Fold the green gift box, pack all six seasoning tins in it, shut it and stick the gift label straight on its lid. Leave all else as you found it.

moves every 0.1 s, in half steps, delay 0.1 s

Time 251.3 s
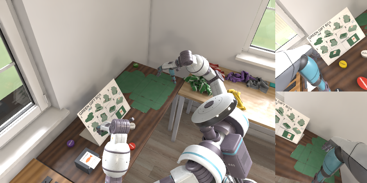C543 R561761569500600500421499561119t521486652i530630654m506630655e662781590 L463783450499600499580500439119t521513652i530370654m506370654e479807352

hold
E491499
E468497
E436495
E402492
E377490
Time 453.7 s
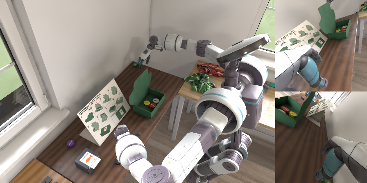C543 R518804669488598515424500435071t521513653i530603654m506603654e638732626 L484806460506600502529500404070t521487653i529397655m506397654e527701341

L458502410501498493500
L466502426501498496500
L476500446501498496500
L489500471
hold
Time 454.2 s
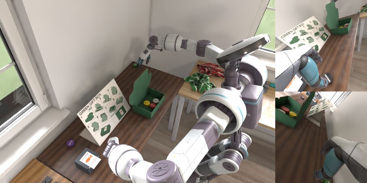C543 R518804669488598515424501435071t521513653i530603654m506603654e637732626 L474807438512599504532500405070t521487653i529397655m506397654e531688338

L500502500
hold
L500500500
hold
L502510501
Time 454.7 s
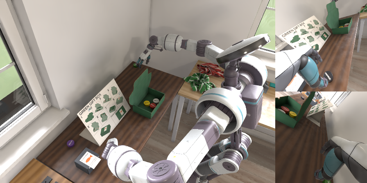C543 R518804669488598515424501435071t521513653i530603654m506603654e638732626 L474807438512599504532500405070t521487653i529397655m506397654e531688339

L503528502
L504546501
L504560501
L506566502
L504564501
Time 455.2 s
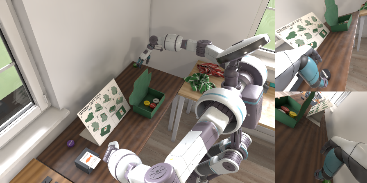C543 R518804669488598515424501435071t521513653i530603654m506603654e637732626 L475818438512599504531500405070t521487653i529397655m506397654e529695339

L503554500t500495500i501503500m500503500
L502546501t500493500i501505500m500505500
L500530500i500505500
L500514500t500496500i500505500m500505500
Lt500497500i500505500m500504501
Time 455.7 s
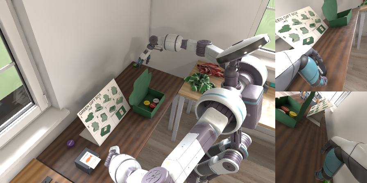C543 R518804669488598515424501435071t521513653i530603654m506603654e638732626 L475829438512599504532500405059t521481653i530402655m506402654e527705340

Lt500497500i500505500m500504501
Lt500496500i500505500m500505500
Lt500496500i500506500m500506500
Lt500496500i500506500m500505500
Lt500501500i500501500m500505500
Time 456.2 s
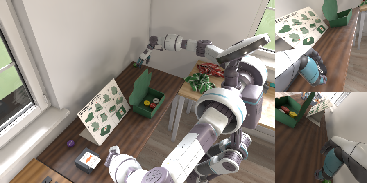C543 R518804669488598515424501435071t521513653i530603654m506603654e637732626 L475829438511599504532500405047t521477654i530410655m506409655e527705340

L501502498m500505500
Lt500498500i500503500m500501500
Lt501490499i500507499m500501500
Lt501482497i500511498m500503499
Lt501479496i499513497m500505499
Lm500506498
Lt502480496i499514497m500507498
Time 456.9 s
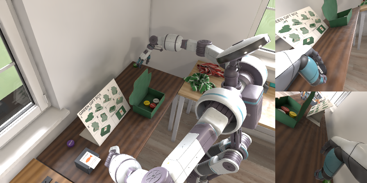C543 R518804669488598515424501435071t521513653i530603654m506603654e637732626 L475829438512599504532500405044t521475653i530412655m506410654e527705340

L500488500
L500464500
L500436503
L504416511
L516420532
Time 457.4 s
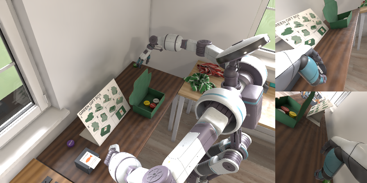C543 R518804669488598515424501435071t521513653i530603654m506603654e637732626 L475820438512599504532500405044t521475653i530412655m505410654e529696339

L531442562
L544468584
L545484595
L547494599
L550496599503500500500
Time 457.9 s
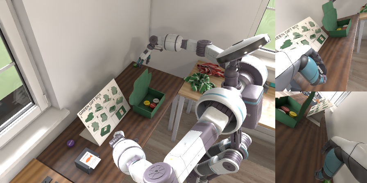C543 R518804669488598515424501435071t521513653i530603654m506603654e637732626 L485809458512599503532499405044t521475653i530412655m505410654e526703341

L550496599
L548496598
L548496598e482610539
L550496599e481610551
L550496599500502500500e481612561
